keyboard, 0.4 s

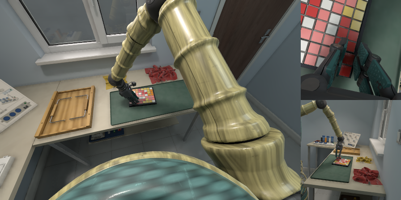R -116 640 567, 42 91 6, 15 0 -99, 23. Camera 701, 0 75 66, 100 0 0

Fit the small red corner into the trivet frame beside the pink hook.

> d1 f4 w1 e1 x10
